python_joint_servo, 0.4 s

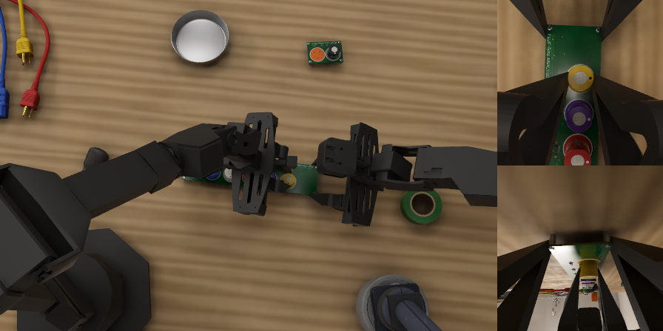R joints 74 32 95 7 14 -10, 211 91 18, 14 63 -76, -98 22 -1, 49. L joints 53 4 132 43 32 95, 215 143 28, -10 -46 -88, -97 23 -1, 18. Camera 41 215 849, 24 -2 -97, -9 -100 0
right.servo_j([1.298, 0.553, 1.655, 0.128, 0.236, -0.174])
right.gripper.move(0.049)
left.servo_j([0.925, 0.077, 2.296, 0.744, 0.558, 1.665])
left.gripper.move(0.018)

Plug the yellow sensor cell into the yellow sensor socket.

right.gripper.move(0.039)
left.servo_j([0.935, 0.072, 2.300, 0.724, 0.542, 1.665])
left.gripper.move(0.008)
